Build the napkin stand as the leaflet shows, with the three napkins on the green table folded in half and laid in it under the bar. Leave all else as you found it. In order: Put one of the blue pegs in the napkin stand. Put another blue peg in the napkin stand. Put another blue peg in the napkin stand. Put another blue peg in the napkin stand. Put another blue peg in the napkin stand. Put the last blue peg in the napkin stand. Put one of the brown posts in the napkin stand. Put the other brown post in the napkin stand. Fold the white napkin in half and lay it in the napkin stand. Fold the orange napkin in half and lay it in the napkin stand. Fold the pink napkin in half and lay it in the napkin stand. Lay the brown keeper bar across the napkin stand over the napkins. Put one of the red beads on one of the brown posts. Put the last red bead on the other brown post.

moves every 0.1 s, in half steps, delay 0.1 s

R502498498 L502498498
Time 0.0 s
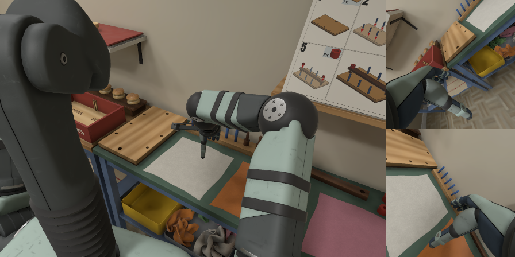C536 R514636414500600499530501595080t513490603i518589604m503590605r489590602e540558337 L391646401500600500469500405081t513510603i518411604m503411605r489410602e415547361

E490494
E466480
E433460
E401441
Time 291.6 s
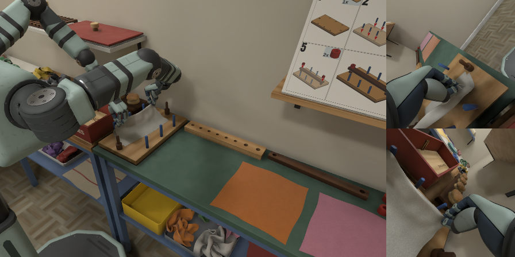C536 R455649508494600504417493555000t513530604i518539604m506538605r489538603e467572432 L429647467494600504417493555000t514461602i520454607m504457605r489462602e365545488

R494464500497500494500 L496466501497498494500
R496464501 L496466501499500496500
R494466500497500497500 L497466500497500497500
R494466500497500497500 L499468499497500497500
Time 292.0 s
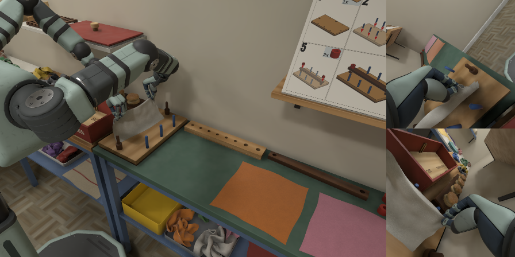C536 R455641509497600502417497555000t513530604i518539604m506538605r489538603e465566432 L428640468497600502417497555000t514461602i520454607m504457605r489462602e360541488

R496468501499500496500 L497470500497500497500
R496474501 L497474500
R496478499499500499500 L499478499499500499500
R499482499499500499500 L500484500500500497500
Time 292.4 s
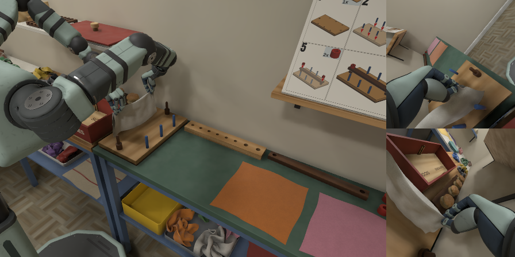C536 R454636510499600500417499555000t513530604i518539604m506538605r489538603e464562432 L428634468499600500417499555000t514461602i520454607m504457605r489462602e357538488

R499488499 L499488499
hold
hold
hold
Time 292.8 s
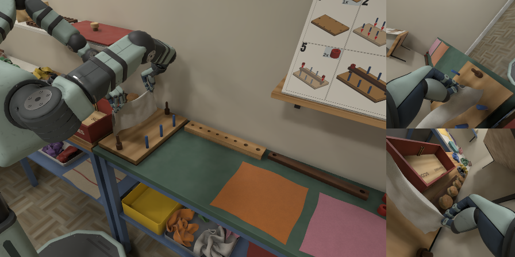C536 R454634510500600500417500555000t513530604i518539604m506538605r489538603e463561432 L428633468500600500417500555000t514461602i520454607m504457604r489462602e356538487

hold
hold
hold
hold
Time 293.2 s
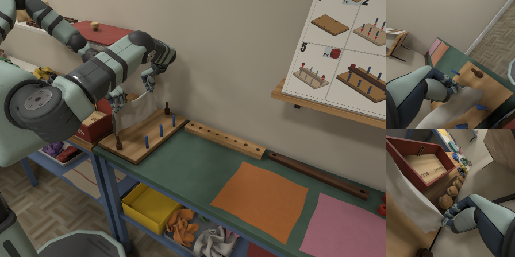C536 R454634510500600500417500555000t513530604i518539604m506538605r489538603e463561432 L428633468500600500417500555000t514461602i520454607m504457604r489462602e356538487

hold
hold
hold
hold
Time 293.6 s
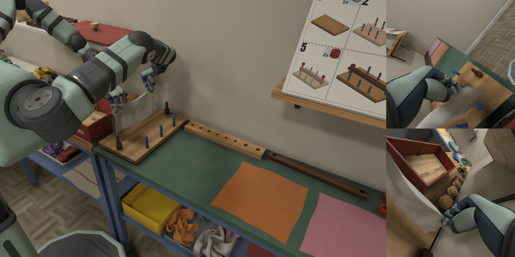C536 R454634510500600500417500555000t513530604i518539604m506538605r489538603e463561432 L428633468500600500417500555000t514461602i520454607m504457604r489462602e356538487

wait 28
R497502497 L499504499
R499508496 L497510500
R501516493499500499500 L500516497499500499500
R507520490 L506520494
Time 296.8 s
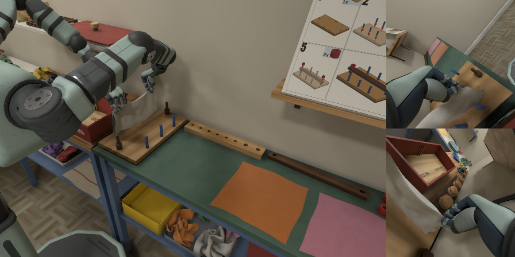C536 R454636509500600500417500555000t513530604i518539604m506538605r489538603e463562432 L428635468500600500417500555000t514461602i520454607m504457604r489462602e357539488

R510520490499498499500 L510520493500500497500
R513516487500498497500 L511518489499500496500
R513514487499500496500 L513514487
R513514487 L513514487497500497500
